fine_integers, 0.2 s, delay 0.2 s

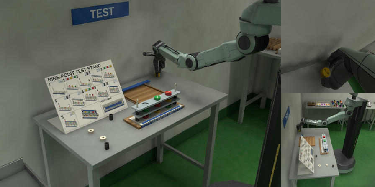R 713 -488 30, 0 0 -100, 21 -98 0, 46, tips 19 23 148, 31 89 150, 8 88 150, -13 48 79. Base. Camera 25 1521 863, 34 -84 -43, -93 -38 0
71266,-48824,3003,31242,3286,-36,4608,1903,2334,14838,3051,8873,14994,790,8831,14996,-1329,4839,7942,0,0,0

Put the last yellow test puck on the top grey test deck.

71253,-48783,2230,31232,3288,-24,4241,1976,2494,14893,3071,8718,15040,791,8657,14948,-1327,4838,7960,0,0,-1
